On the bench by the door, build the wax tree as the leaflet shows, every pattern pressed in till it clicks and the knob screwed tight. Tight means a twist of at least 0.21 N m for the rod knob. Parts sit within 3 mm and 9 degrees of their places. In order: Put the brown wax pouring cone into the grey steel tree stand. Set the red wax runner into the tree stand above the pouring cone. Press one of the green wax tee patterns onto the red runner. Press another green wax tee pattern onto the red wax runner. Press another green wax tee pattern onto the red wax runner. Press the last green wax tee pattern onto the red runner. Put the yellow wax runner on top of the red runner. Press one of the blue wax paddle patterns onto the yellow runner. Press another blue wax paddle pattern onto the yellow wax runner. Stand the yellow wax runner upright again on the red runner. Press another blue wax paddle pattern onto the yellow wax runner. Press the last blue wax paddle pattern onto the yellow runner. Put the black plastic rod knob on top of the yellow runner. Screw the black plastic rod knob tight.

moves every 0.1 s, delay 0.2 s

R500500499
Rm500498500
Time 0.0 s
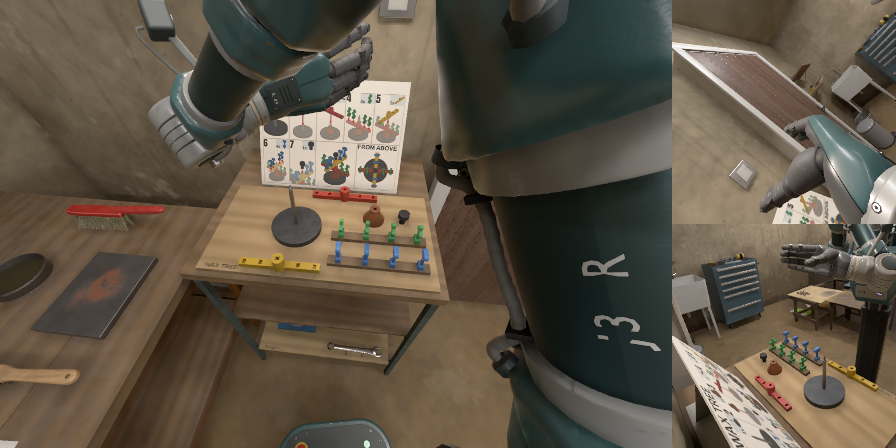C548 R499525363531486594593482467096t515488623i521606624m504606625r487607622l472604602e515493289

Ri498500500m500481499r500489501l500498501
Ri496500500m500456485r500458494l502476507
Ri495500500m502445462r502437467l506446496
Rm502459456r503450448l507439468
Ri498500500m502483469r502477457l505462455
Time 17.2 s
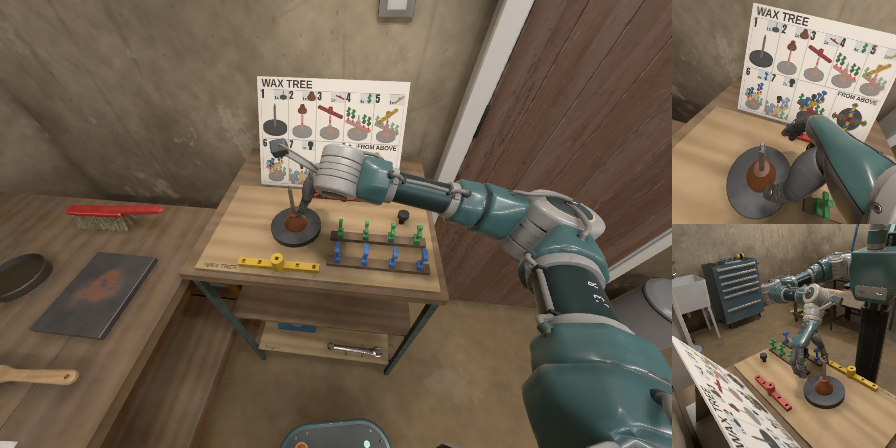C548 R486602366456589509520500598077t515503624i523594626m506595625r490540566l479539560e582573315

R525505525501518500500t500506500i500489500m500488500
R524506525500518500500t500503500i500494500m500494500
R525507526500518500500t500502500i500495500m500495500
R524508525500517500500t500498500i500499500m500499500
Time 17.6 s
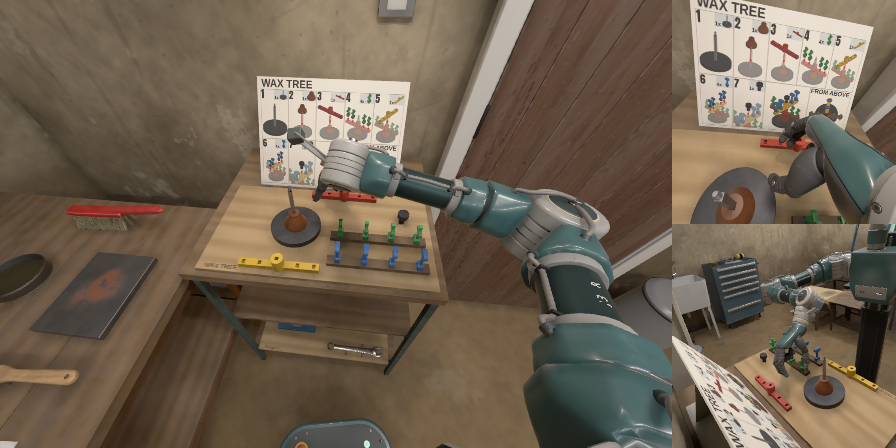C548 R496604376459589520544500590048t515517624i523580625m506581625r490540566l479539560e582573314

R522510522501514500500t500504500i500497500m500497500r500500499l500500499
R517511517501509500500t500501500r500500499l500501500
R511510510501505500500t500504500i500497500l500500499
R505507504t500510498i500494499m500495499r500500498l500500498
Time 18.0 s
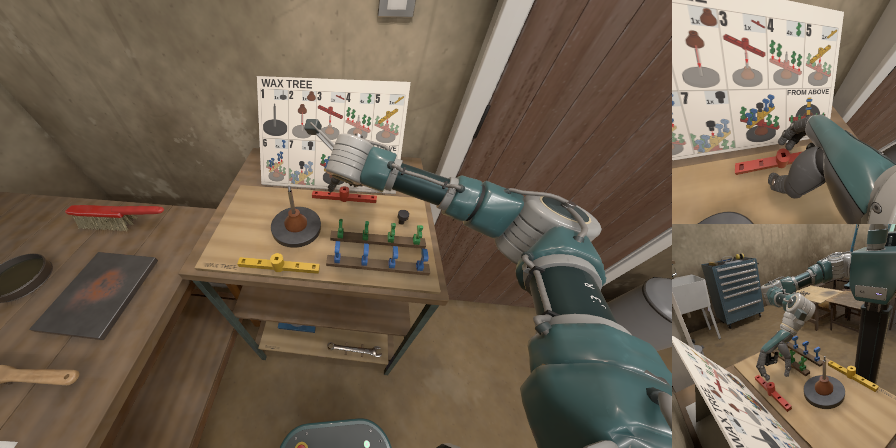C548 R506607387464589529563500578044t515517624i523576625m506576625r490540566l479539560e581574314

R501503501t499500500i501500500m501500500r500500501l500500501
Rt500497500i500502500l500500501
hold
Rm500501500
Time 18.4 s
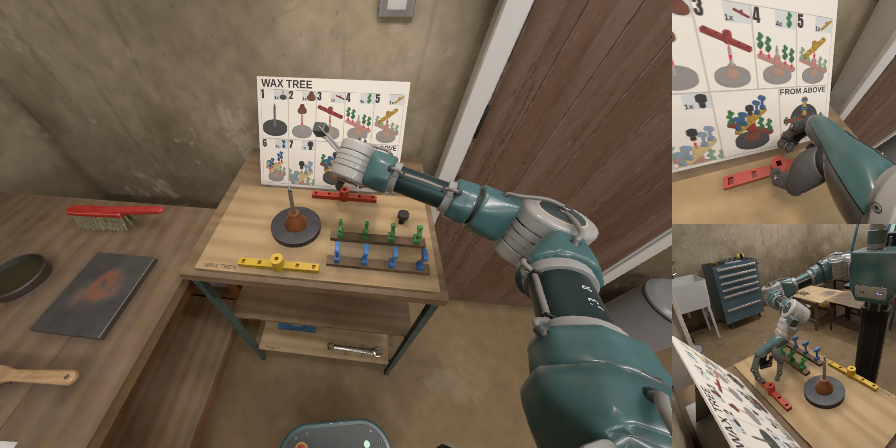C548 R510611390465589531566500575032t515525623i524571625m506572625r490540565l478539558e581576314

hold
hold
R499506498
R499512497500500499500t500502500i500498500m500497500e499502500
R499517497i500499500m500499500
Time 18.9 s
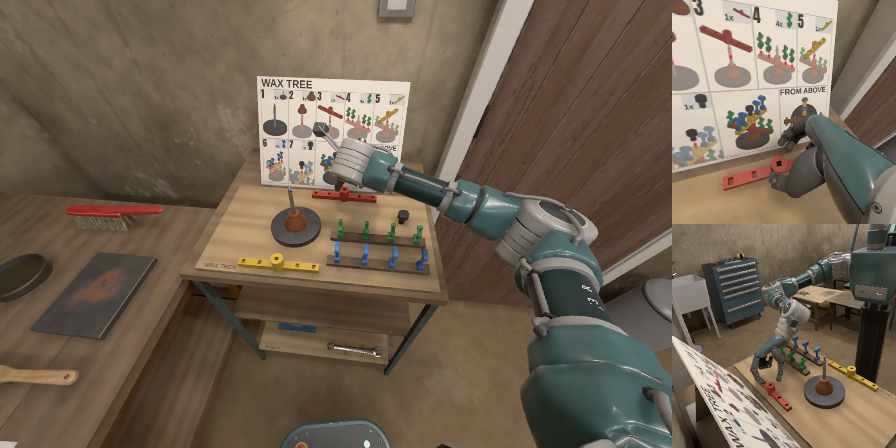C548 R509611390466589531566500575040t515519624i523575625m507575625r490540566l478539560e581576314

R499514499t500508499i500496499m500497499r500500498l501500499
R499510499t499500500i501500500m499500500r500500499l501500500
Rt500505500i500497500m500497500l500500499
Rt500499501i500500501m500499501r500500501l500500501
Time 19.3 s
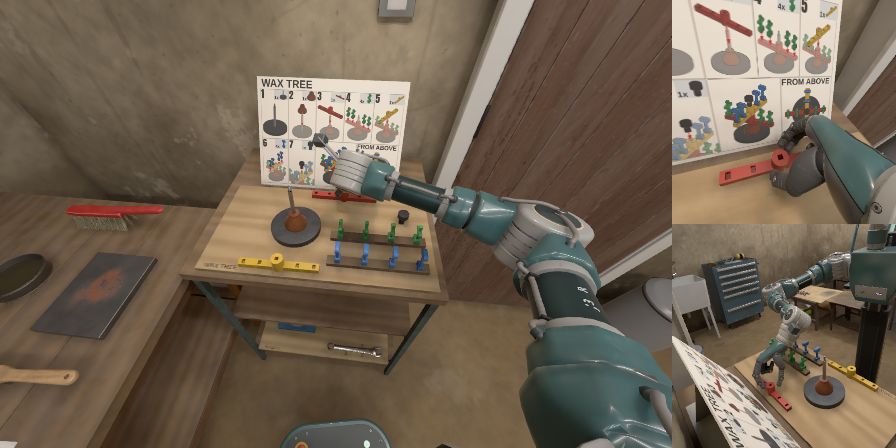C548 R509617390466589531566499575033t515524624i523572625m507572625r490540565l479539559e581578314

Rt500502500i500499500m500499500
Rt500508498i500496499m500496499r500500499l500500499
Rt500504500i500495500m500495500r500500501l501500500
Rr500500501
Rt500496501i500497501m500499501r500500501l500500501
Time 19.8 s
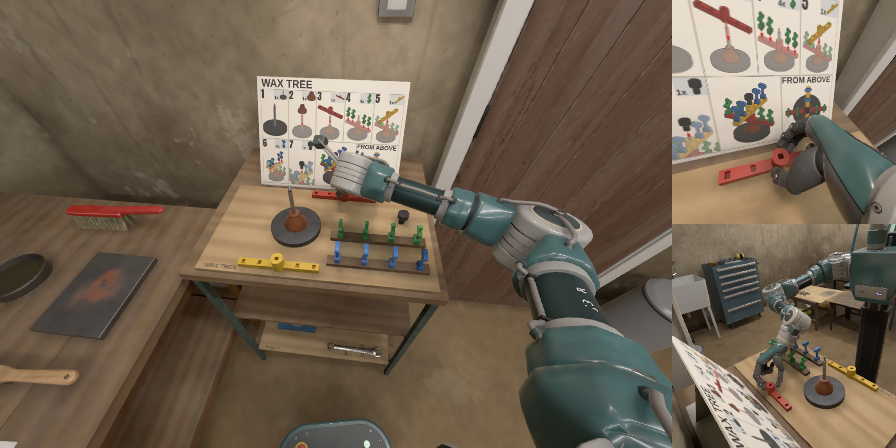C548 R509617390466589531566499575026t515528623i524569625m506569625r490540565l479539559e581578313

Rt500503499i500499499m500499499r500500499
Rt501510497i499496498m500496498r500500497l500500498
Rt502516496i499494498m500493497
R500498498r500500497l501500497
R499490498i499492498m499493497r500500497l501501497
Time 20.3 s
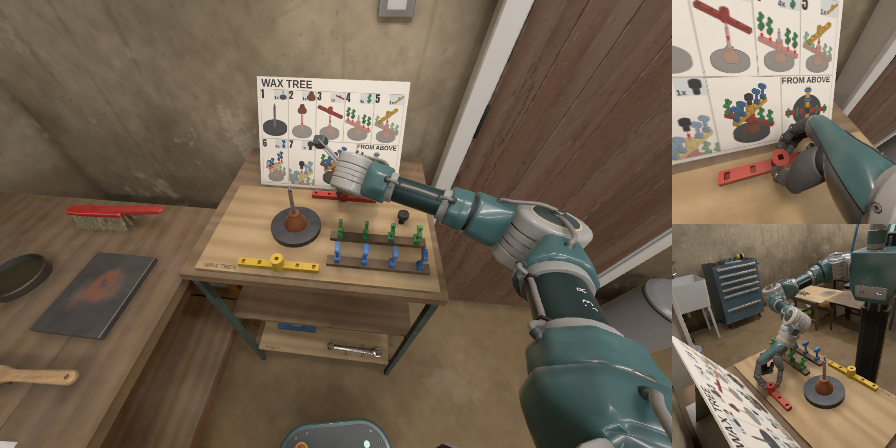C548 R509617390466589531566499575023t515529624i524567625m506566625r490540565l479539559e581578313

R499478498500499500500t501513496m499492497r500500497
R497462498r500500497l500500498
R495452496500497500500t501514496i499492498m500492498r500500497l500500498e501478505
R492449494500491500500e503475504
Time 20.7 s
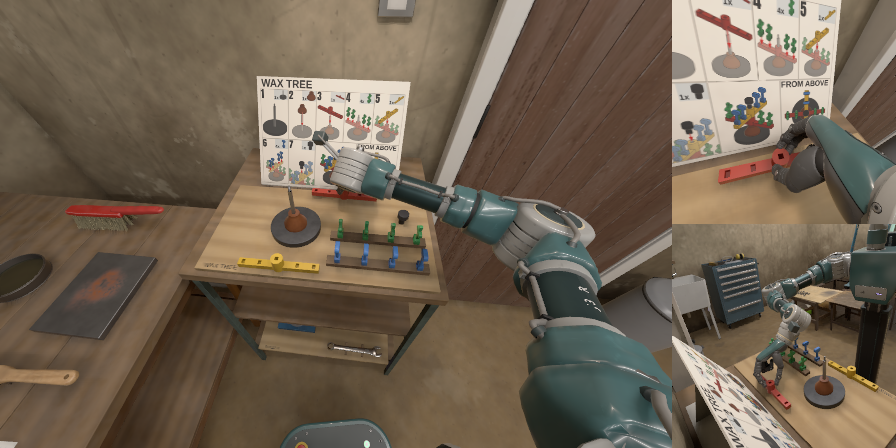C548 R509613390466589530566499575021t515530624i524566625m506566624r490540561l479540556e581577314

R490453491500485500500r500501497l500501498e508478500
R489461490500481500500e509483498
R488468490500480500500
R488474491500480500500t500514496r499501499l500501498
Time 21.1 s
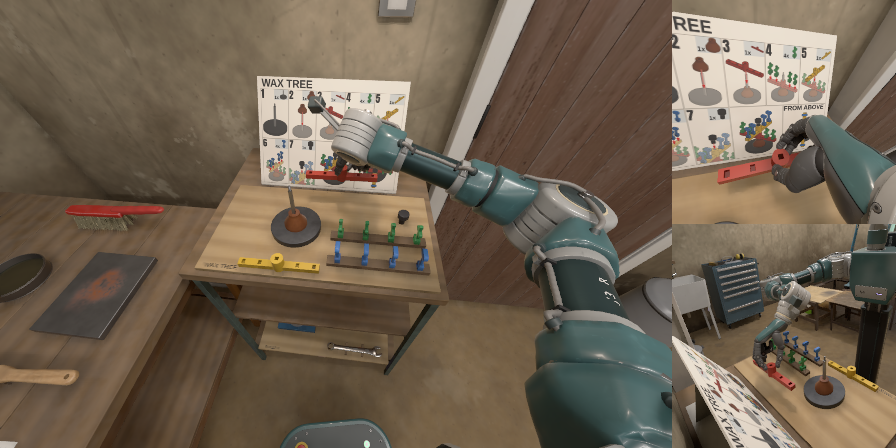C548 R507595387463589526557499582021t515530624i524566625m506565625r490540558l479540553e583568315

R488478490500481500500
R488482490500481500500
R488485490500481500500r500502499
R488487490500480501500
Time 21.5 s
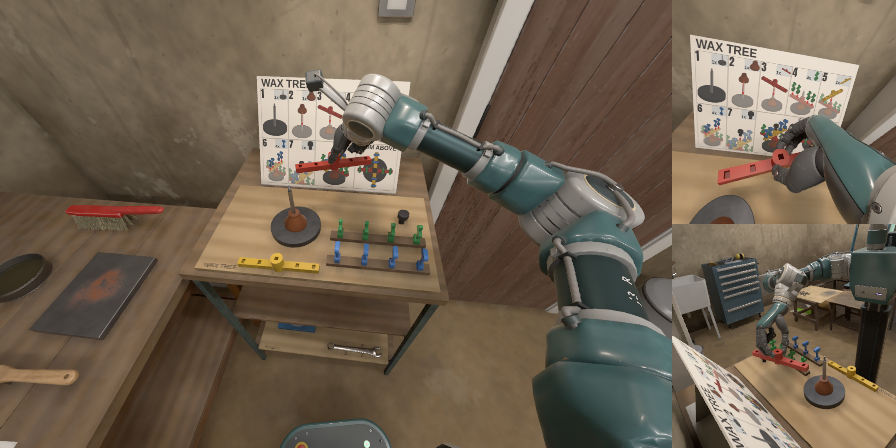C548 R502584383457589515533499595021t515530624i524566625m506565625r490541557l478541551e586563314

R488488490500480501500
R487490490500480500500
R486491490500481500500e499496501
R486493490500481500500
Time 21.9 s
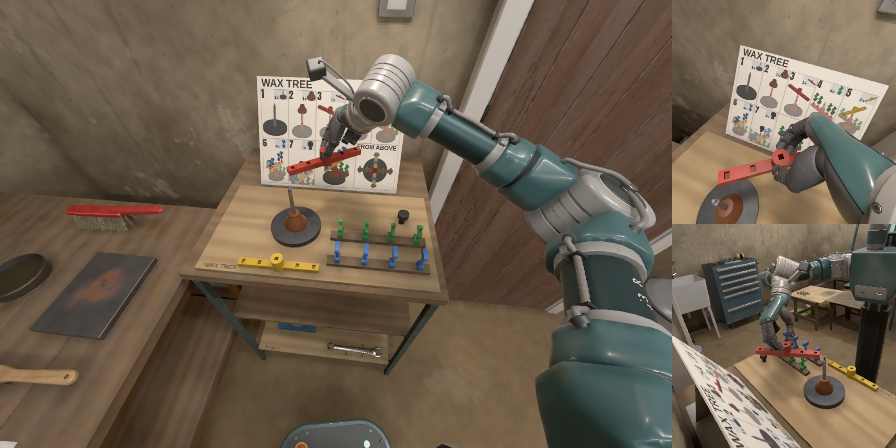C548 R497578379455589503506500600021t515530624i524566625m506565625r490543556l478542551e587562313

R487494490500481500500
R487495489500480500500
R487496489500480500500
R486497489500481501500
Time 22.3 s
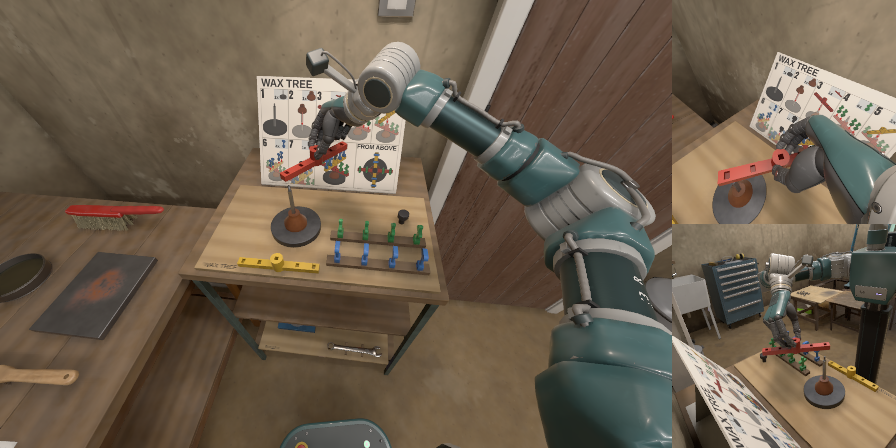C548 R492575375456589491479500598021t515530624i524566625m506565625r490543556l478542551e586561314

R486498489500481501500
R486499489500481500500
R486500489500481500500
R485503488500480500500
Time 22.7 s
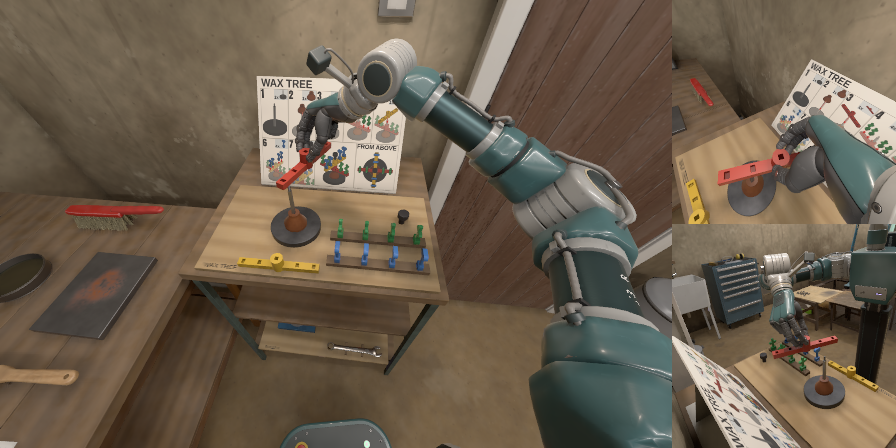C548 R487574371460589479453499588021t515530624i524566625m506565625r490543556l478542551e583563315

R485504488500481500500
R485507488500485500500
R485510488500489500500
R490511491e494504502
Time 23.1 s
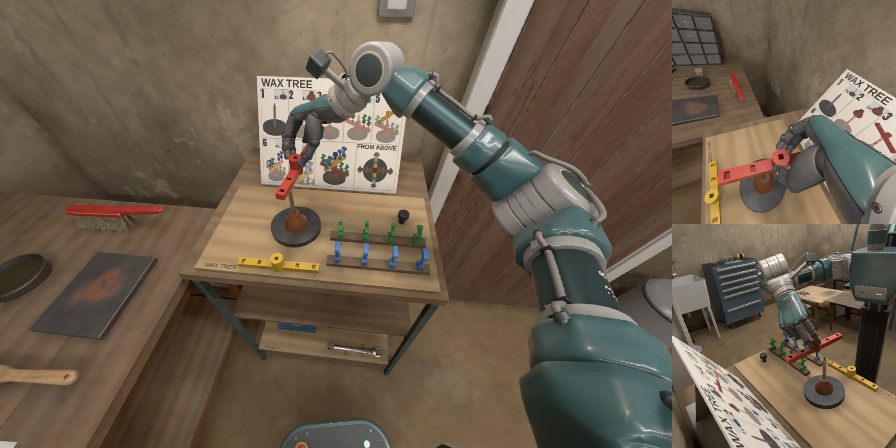C548 R482575366467589469431500573021t515530624i524566625m506565625r490543556l478542551e577565318

R494509494500498500500e499502500
hold
R499502498
hold
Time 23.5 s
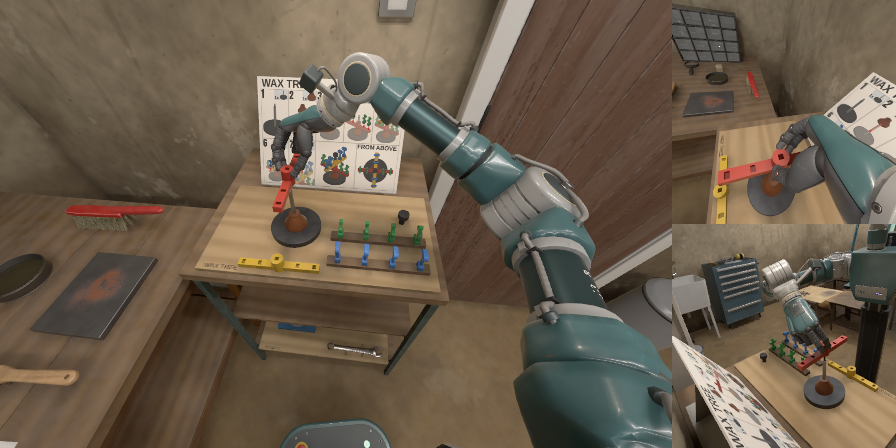C548 R479580363470589466424500565021t515530624i524566625m506565625r490543556l478542551e574567319

hold
hold
R498501499502500499500
R497504498503500498500
R497508498
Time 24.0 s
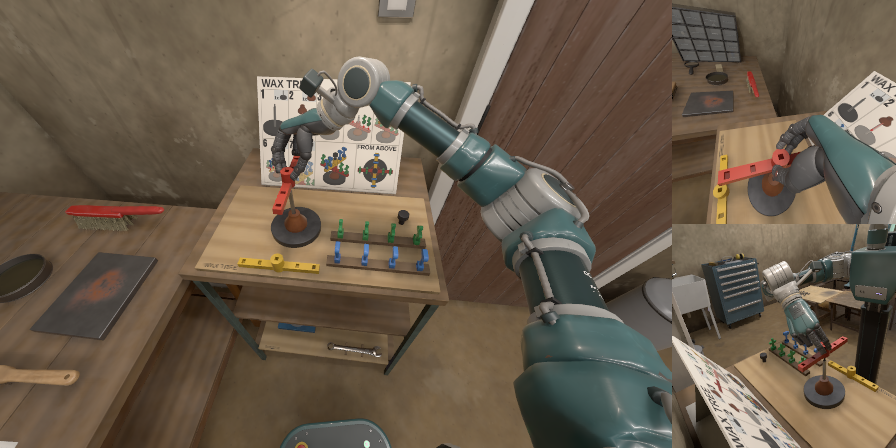C548 R478580363470589466424499565021t515530624i524566625m506565625r490543556l478542551e575567319

R499511498501500499500
R500513499
R500514499
R499519499
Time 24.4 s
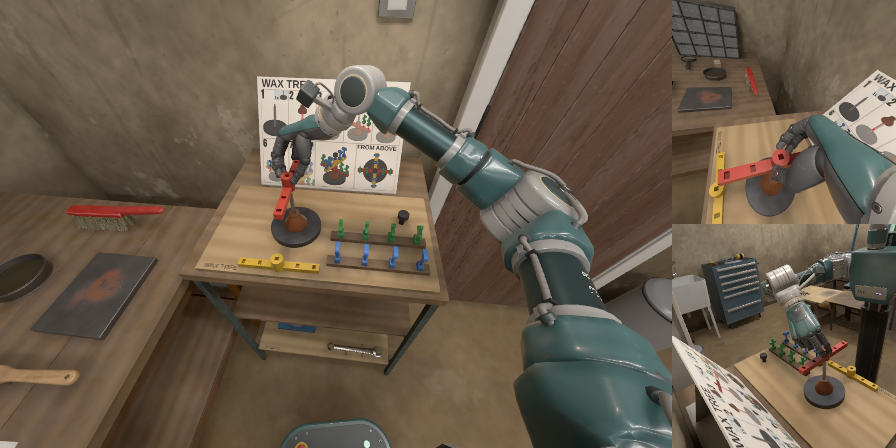C548 R478584363472591468424499565021t515530624i524566625m506565625r490543556l478542551e575568318

R498526499
R499532499500499500500
R499533499
R500528499500499500500
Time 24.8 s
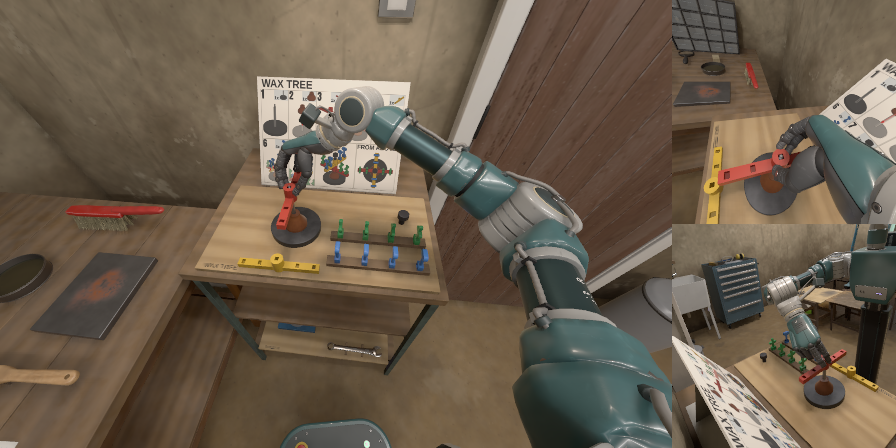C548 R478593363472591468424499565021t515530624i524566625m506565625r490543556l478542551e575572317

R499519499t501511497i499495499m500494498
R499509499501499500500t500504499i500498499m500498499
Rt500499500i500501500m500501500
Rt500499500
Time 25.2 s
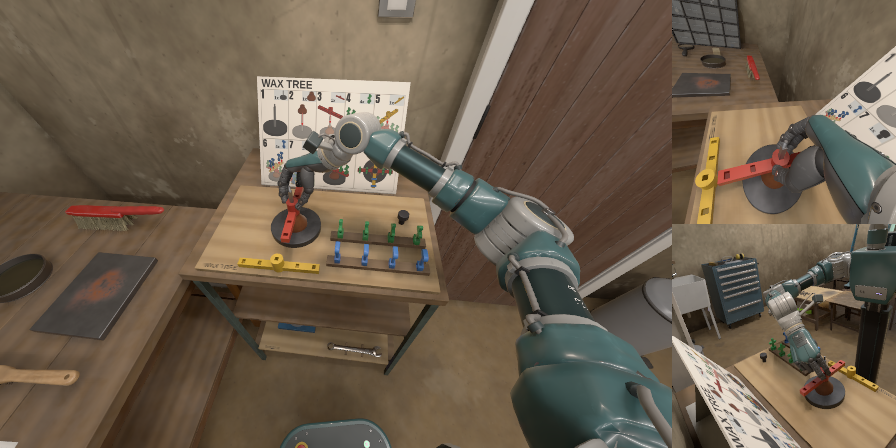C548 R478603363472590468423499564021t515530624i523566625m506566625r490543556l478542551e576578316

Rt500498500i500502500m500502500
Rt500498500i500502500m500503500
Rt500495500i500505500m500505500r500499501l500499501
R499499498t500495500i500503500r500499502
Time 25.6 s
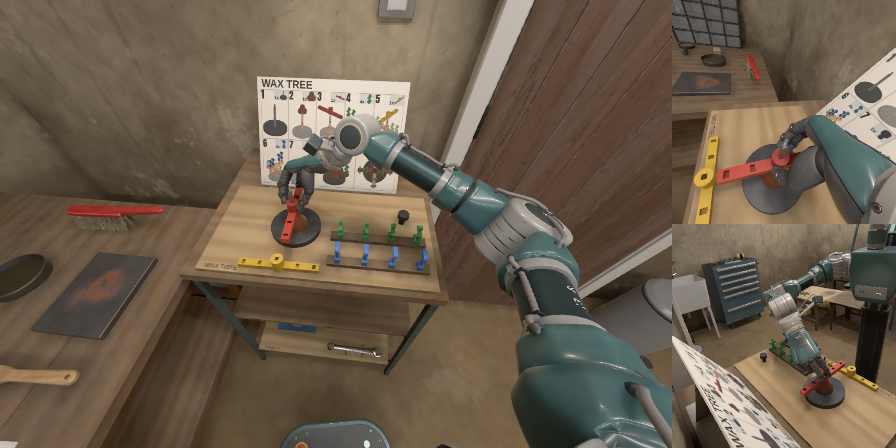C548 R478603363472591468423499564026t515527624i524568625m506568625r490543556l478542551e575579316

Rr500498506l500499504
Ri500501500r500499504l501499504
Rr500497504l501499506
Rr500499505
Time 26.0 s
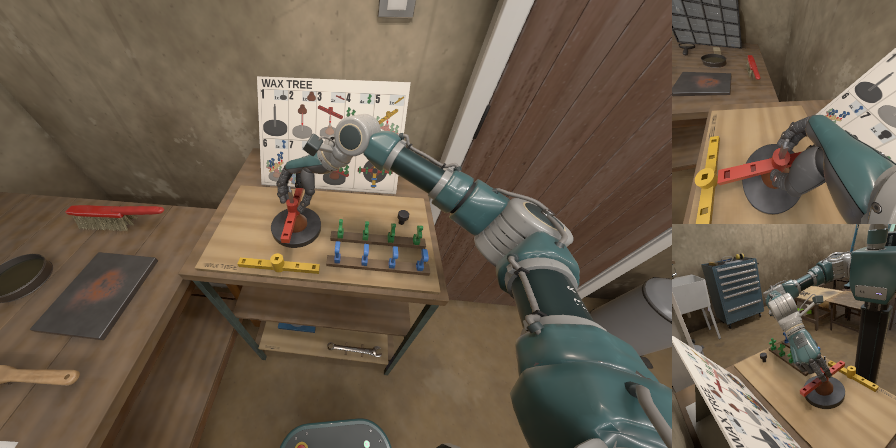C548 R478603363472591468423499564034t515522624i524571625m506572625r490541560l478540553e576579316

Rl500499504
Rr500501503l500500502
hold
hold
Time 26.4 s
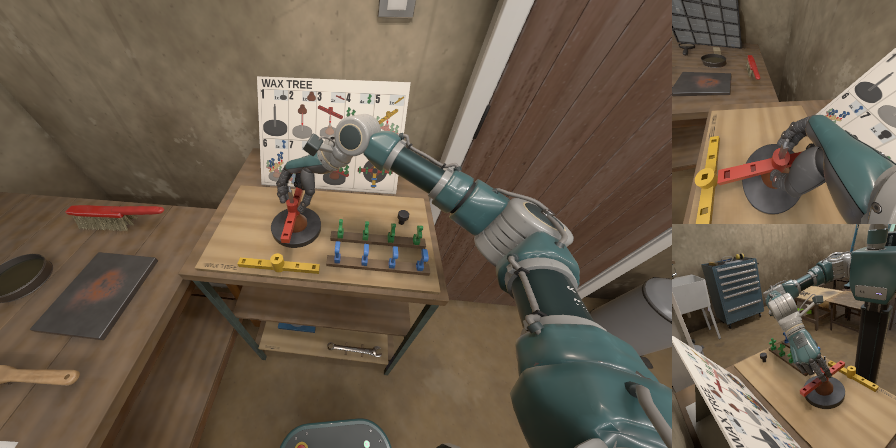C548 R478603363472591468423499564035t515522624i524572625m506572625r490540565l478539559e576579316

R502493503
R506485507t500501500i500499500m500498500
R511478511500499500500t500504500i500493500m500496500
R515479509500498500500i500491500m500496500e503486503
R519485503501492500500i500496500m500496500
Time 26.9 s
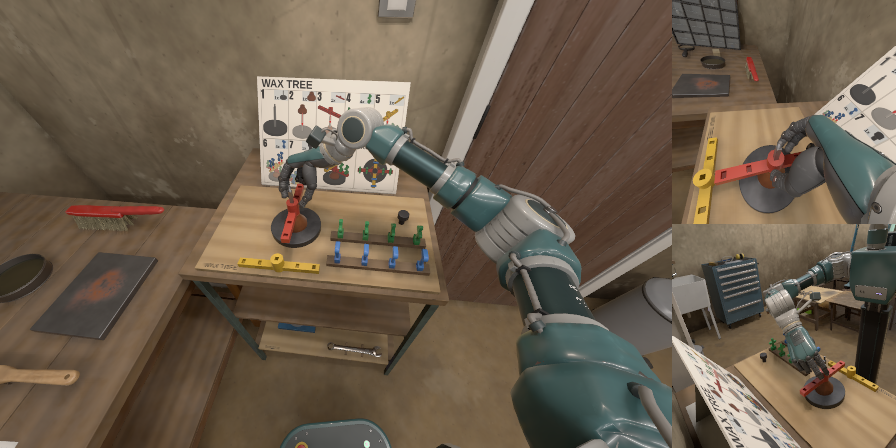C548 R480600365472591468423499564034t515522624i524572625m506571625r490540566l478539559e576577316

R523494494502486500500t500503500i500497500m500496500
R524500489502483500500m500496500
R523504487502482500500t500503500
R522505486502482501500t500503500
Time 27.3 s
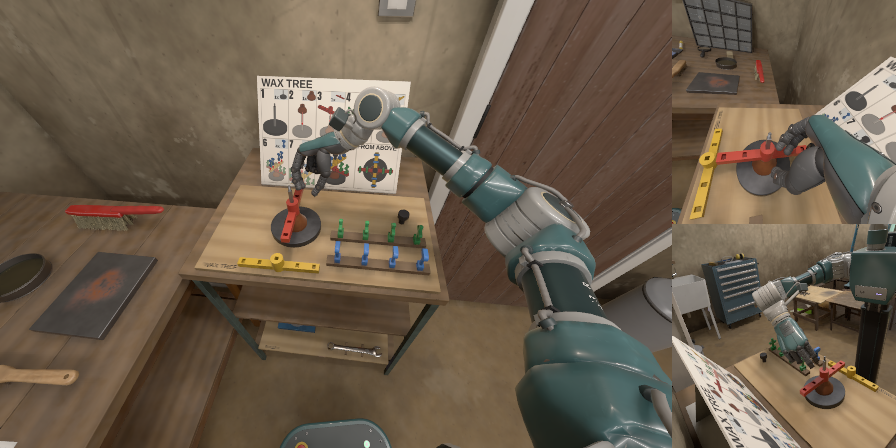C548 R488594365476591466415497553024t515527624i524565625m506566625r490540566l478539559e578574316

R522507486502481501500i500499500m500499500
R522509485502482500500t500500501
R521511485501483500500t500502500m500499500
R519513486501486500500t501508498i499496499m500496499r500500498l500500498
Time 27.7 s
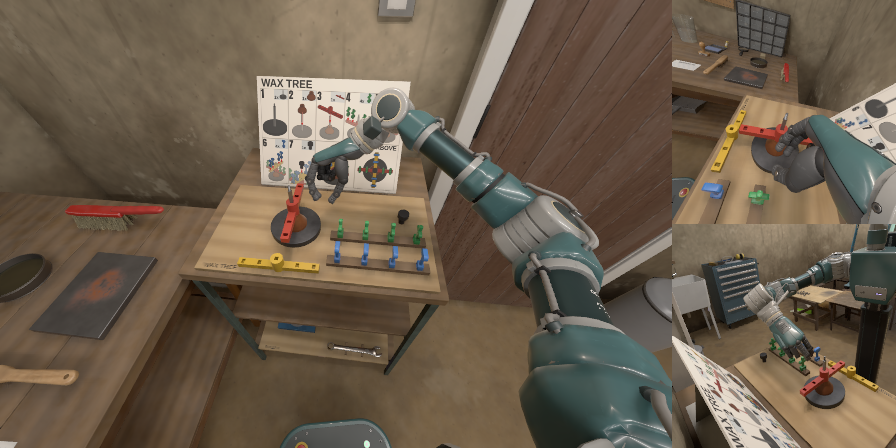C548 R498597360484592464405495530019t515530624i524563625m506564625r490540566l478539559e581576314

R515513488501490500500t500501500i500501500m500500501r500500501l501500500
R509512492m500501501r500500501
R504508495500498500500l500500501
R501504498m500501500
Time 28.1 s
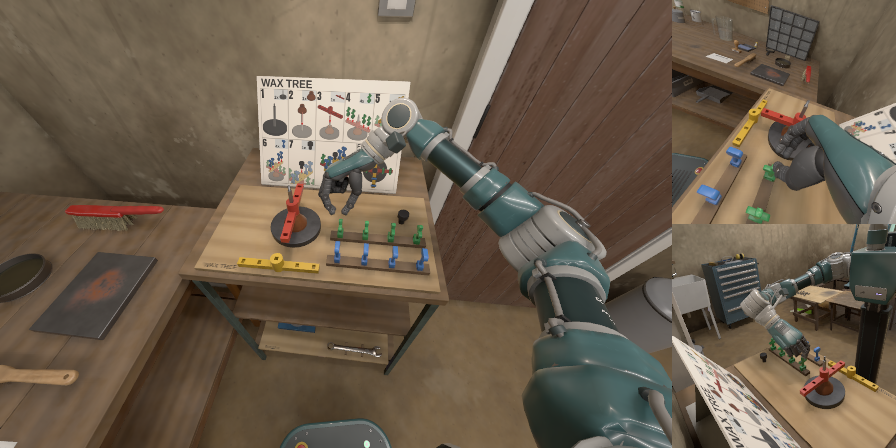C548 R506602355490593464401495513014t515533624i523562625m506562625r490540565l479539559e584579311

hold
R499500499
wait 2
R499508499
R499515499t500503500i500498500m500497500
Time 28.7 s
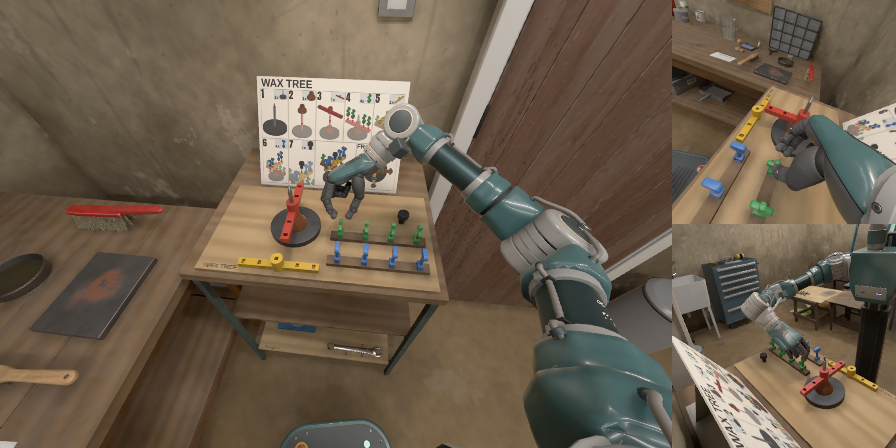C548 R506604355491593463401494512018t515531624i524564625m506563626r490540566l478539560e585580311

R499520498t500503499i499500500m500498499
R499517499t501509498i499497499m500495498r500500498l501500499
R499512499t500499500i500499500m500499500r499500500l501500500
R499504499t500504499i500498500m500498500r500500499l500500499e500499500
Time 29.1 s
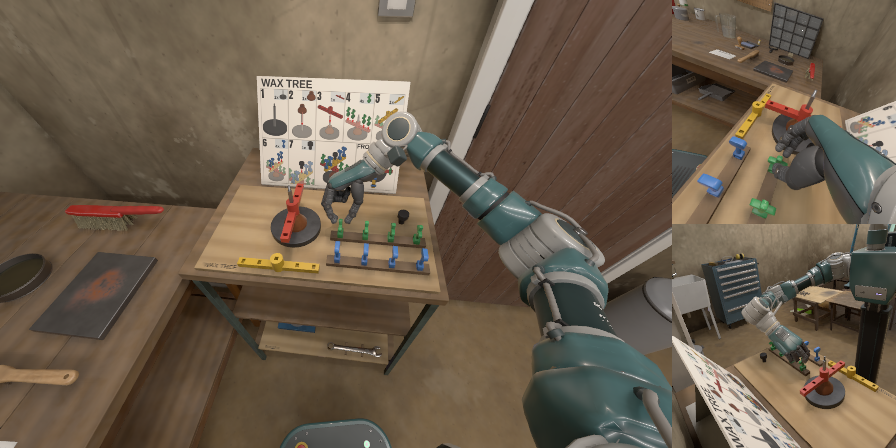C548 R506609355490593463401494512015t515533624i524563625m506561625r490540566l478539560e585582310

Rt501508497i500496499m500496498r500500497l500500498e501497500
Rt500499501i500500501m500499501r500500501l500500501
Rt499495502i501498501m500499501
Rt500501500i500499500m500499500r500500501l500500501
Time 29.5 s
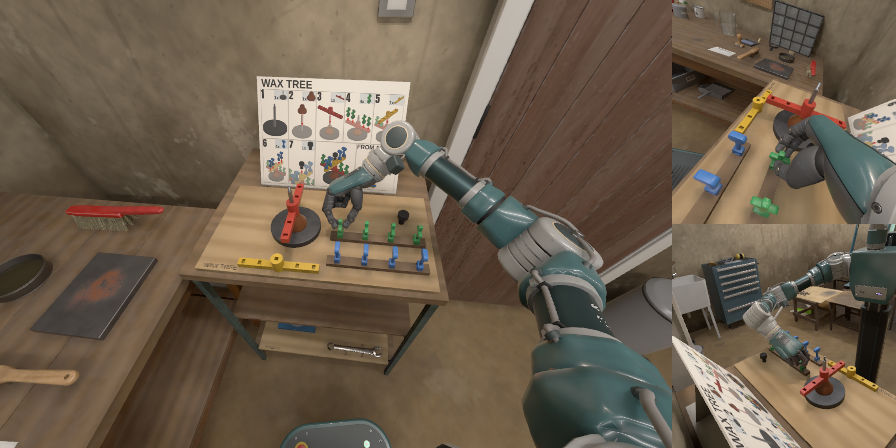C548 R506612355490593463401494512007t516538623i523560625m506558624r490540565l479539558e585583309

Rt501514496i499493498m500493497r500500497l500500497
Rt502522492i498490496m499490495l501500497
Rt500499500i500499500m500499500r500500501l500500501
Rt500505498i499496498m500496498r500500501l500500501
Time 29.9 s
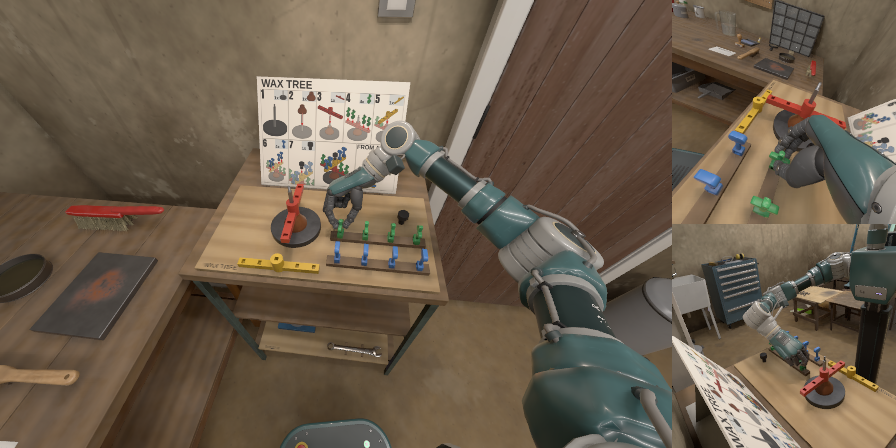C548 R506612355490593463401494512005t515538623i523559625m506557625r490540565l478539559e585583309

Rt501513495i499492498m500493497r500501498l500501498
R499498499t502518493i499492497m499492496r500500497
R499493499t502518493i499492497m499492496r500500497
R498486498500501500500m500491496r500500497l501501498
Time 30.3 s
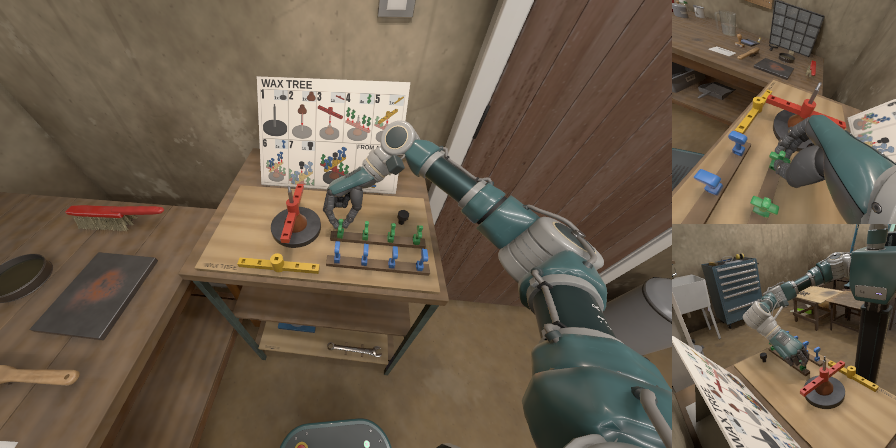C548 R506612355490593463401494512004t515538623i523557625m506556624r490540564l478539558e585583309

R495482497500505500500m500491496l501501498
R491481495500510500500r500501497l500501498
R489483494500515500500
R489486493500518500500r500501497l500500498
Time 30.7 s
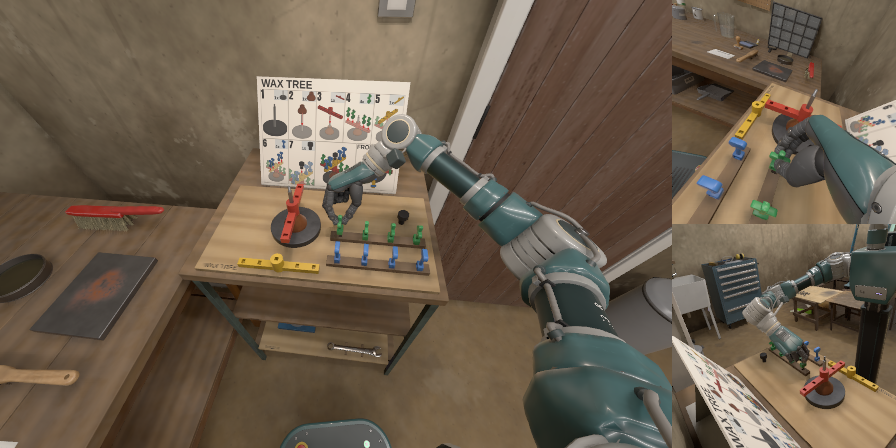C548 R506608355489593464401494514003t515539623i523557625m507556624r490541560l479541554e586581310

R489489493500520500500
R489490493500520500500
R488491493500520500500r499501499l500501499
R488491493500520500500e511492495
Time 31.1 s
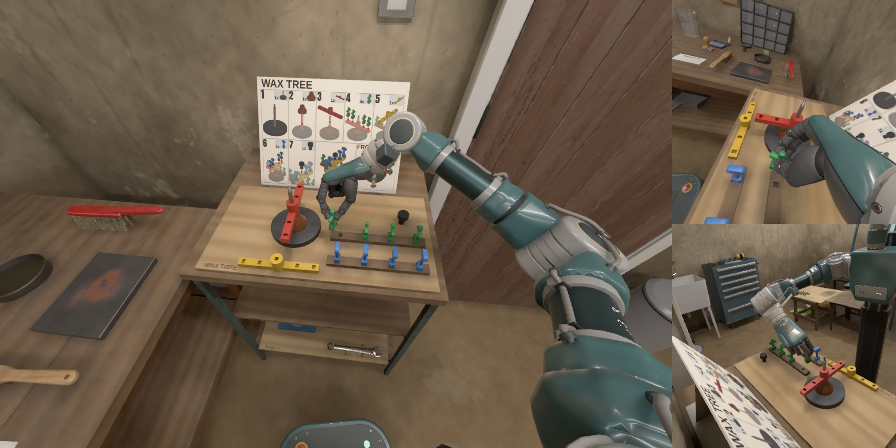C548 R501602353481593467407495537003t515539623i523557625m506556624r490542557l478541552e591580307

R488491493500520500500
R488491493500520500500
R488492493500520500500
R487493493500520500500
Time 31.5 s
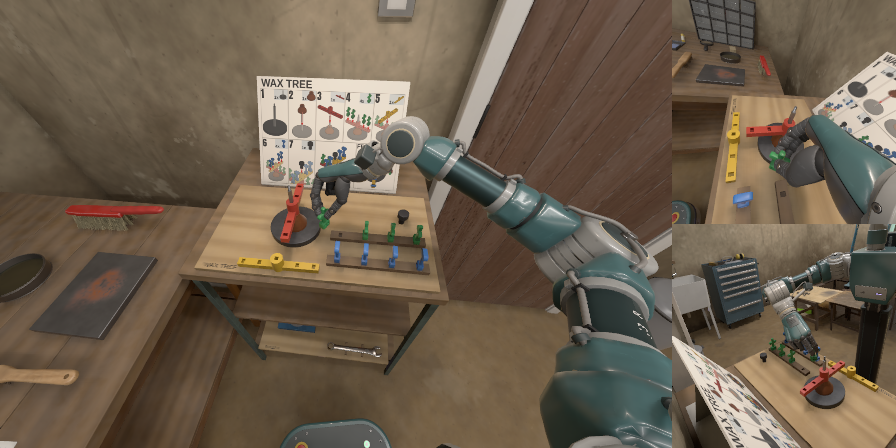C548 R496598351473593473421495561003t515539623i523557625m506556624r490542556l478542551e595577305

R487493492500520500500
R487494492499520500500
R487493492500520500500
R487494492500520500500
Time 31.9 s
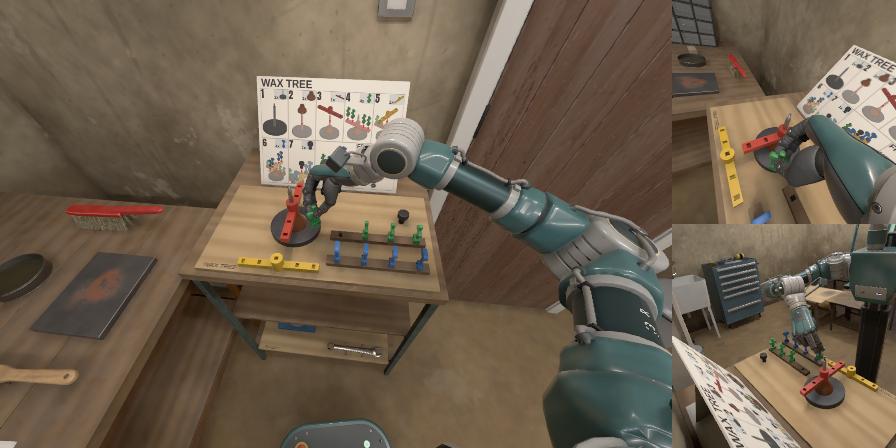C548 R492595348467592482441495580003t515539623i523557625m506556624r489542556l478542551e595575305

R487494492500520500500
R486495492500520500500
R486495492500520499500e480497514
R486496492500520499500e477496515
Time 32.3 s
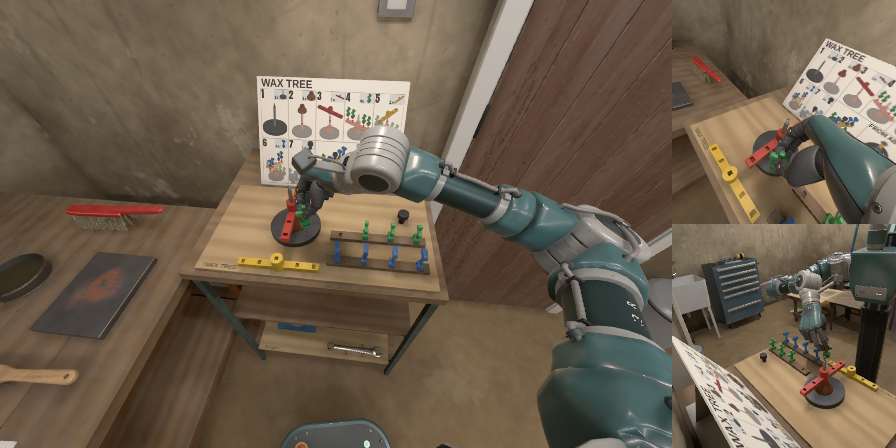C548 R487593346462592491465495594003t515539623i523557625m506556624r489542556l478542551e591575308

R486496492500520500500e473496515
R485498492500519500500
R485500492500516500500
R486502493500512500500
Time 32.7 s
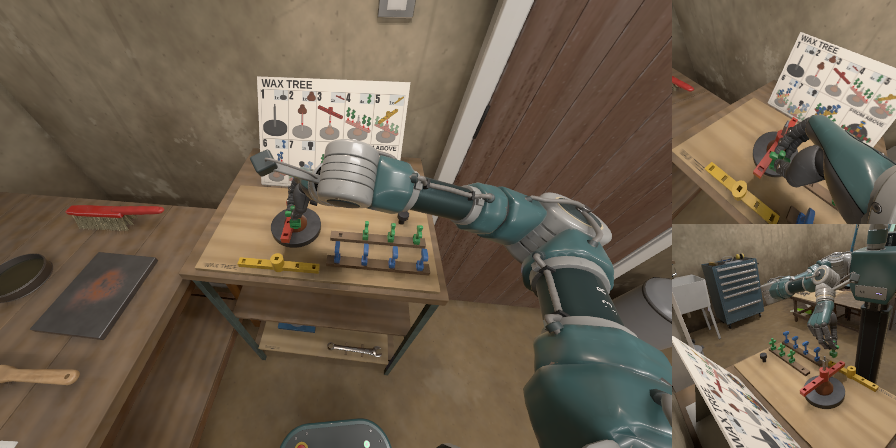C548 R482592344461592502493495600003t515539623i523557625m506556624r489542556l478542551e582574314

R490504495500507499500
R494506496
hold
R499502498
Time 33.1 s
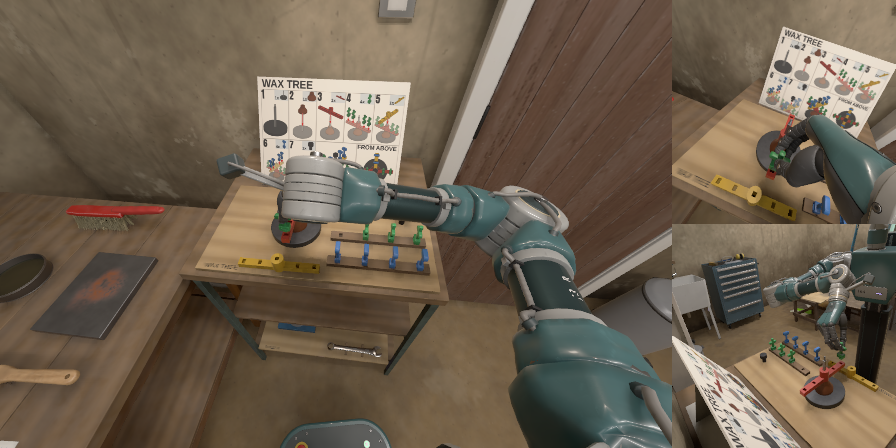C548 R477593342462592509510495599003t515539623i523557625m506556624r489542556l478542551e572574318

R499500499
hold
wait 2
R499500499
hold
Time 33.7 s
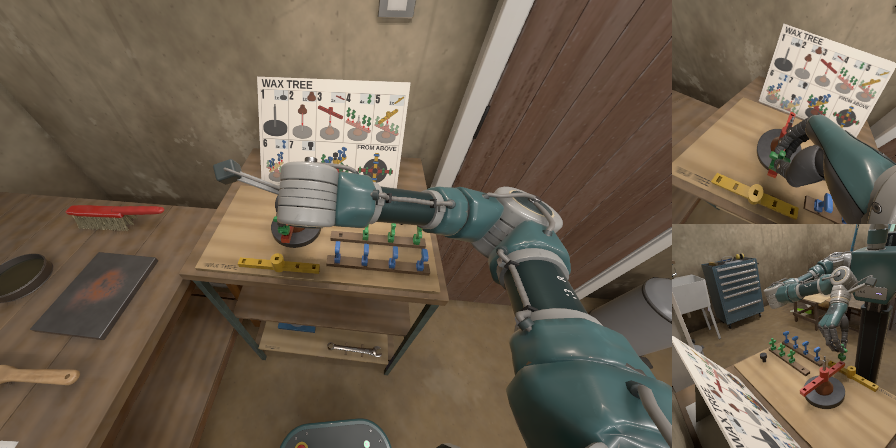C548 R476594341463592509511495599003t515539623i523557625m506556624r489542556l478542551e571575319

hold
R499501500501498499500
R499502500502496499500
R499503500501496499500
R499503500
R498503500
R498504500
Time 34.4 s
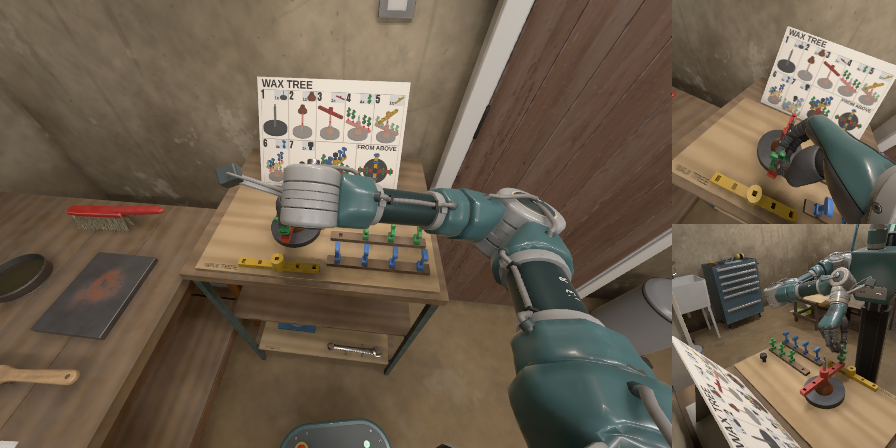C548 R476595342463593509507493600003t515539623i523557625m506556624r489542556l478542551e572575318

R499504499
R499505498
R499504498
R499504499
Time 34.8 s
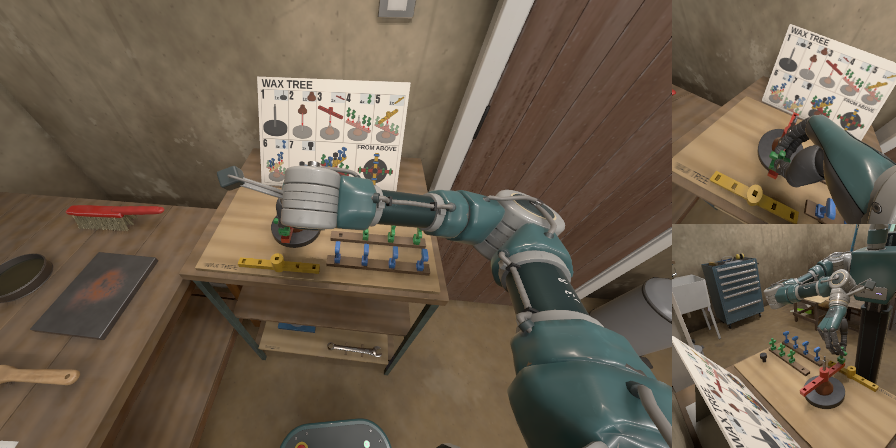C548 R476596342464593508506494600003t515539623i523557625m506556624r489542556l478542551e572576318

R499504499
R499504499
R499504499
hold
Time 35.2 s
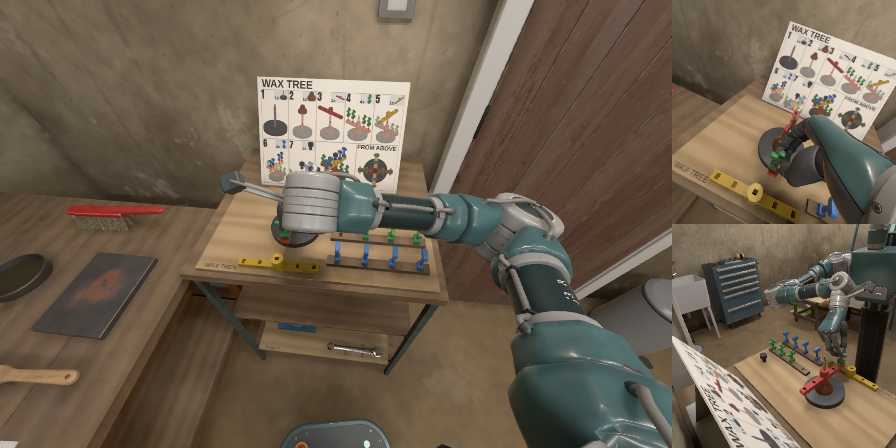C548 R476598342463593508506494600003t515539623i523557624m506556624r489542556l478542551e573577318

R500502499
R500500499
R500498499
R500496499500499499500
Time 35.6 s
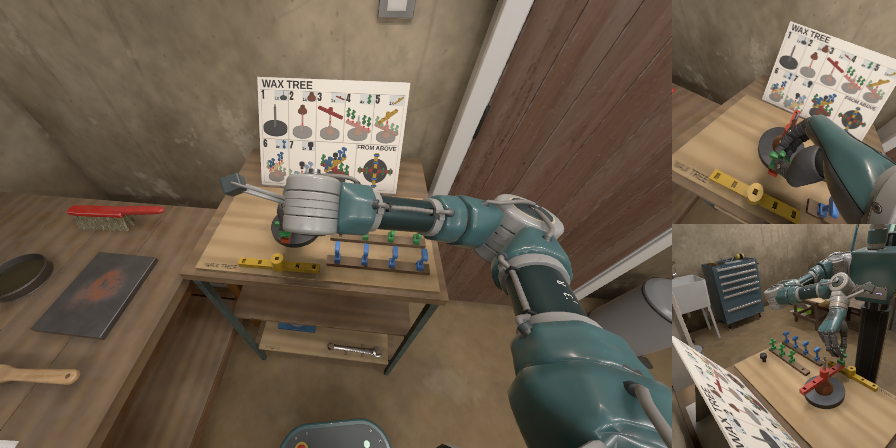C548 R476598342463593508506493600003t515539623i523557624m506556624r489542556l478542551e573578318

hold
hold
R499499499
hold
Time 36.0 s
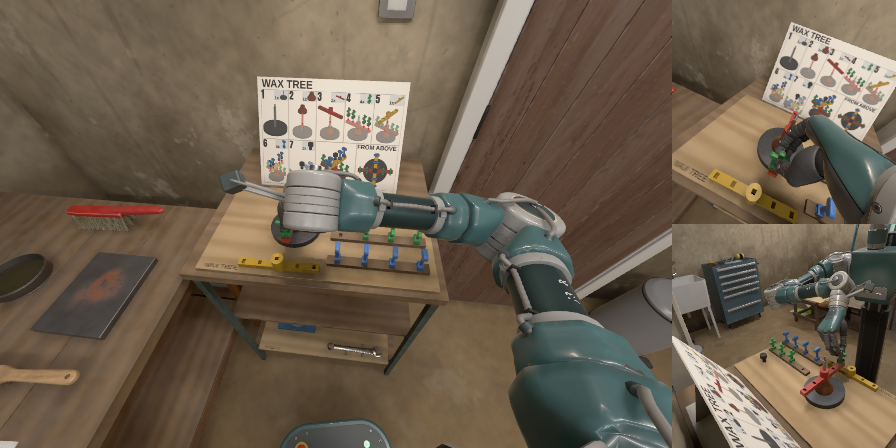C548 R476597342464593508505494600003t515539623i523557624m506556624r489542556l478542551e573577318

R499499499
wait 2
R499501499500500501500
R499502500
R499504500500500501500
R499505499e504500499
R500506499
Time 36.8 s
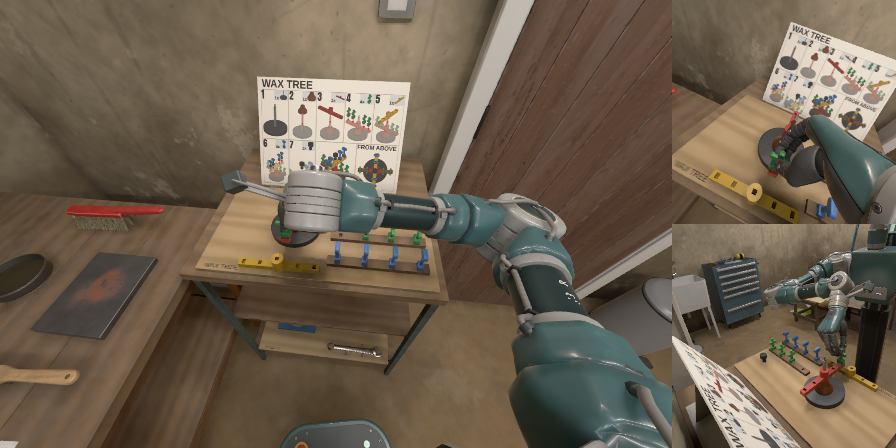C548 R476598342463593508505494600003t515539623i523557624m506556624r489542556l478542551e573577317

R500505500
R500503501
R500500501
R500498500
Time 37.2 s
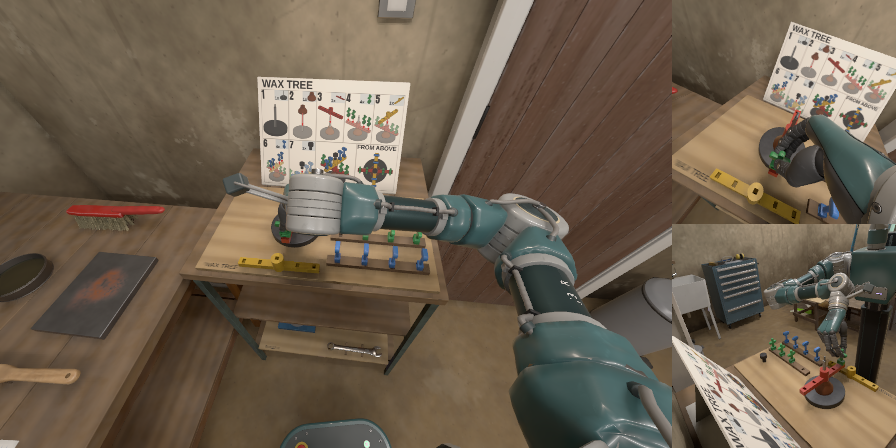C548 R476599342462592508505493600003t516538623i523557624m506556624r489542556l478542551e574577318

R500496500
hold
hold
R499499499
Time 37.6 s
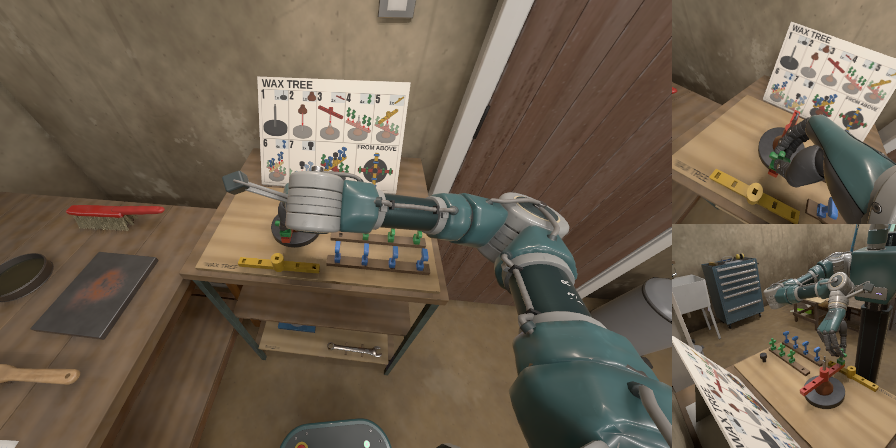C548 R476598342463592508505494600003t515538623i523557624m506556624r489542556l478542551e574577317

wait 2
Rt501509497i499497499m500495498
Rt499500500i500499500m500499500
Rt500499500i500501500m500501500
Rt500499500i500502500m500502500
Rt500499500i500502500m500502500
Rt500499500i500502500m500502500
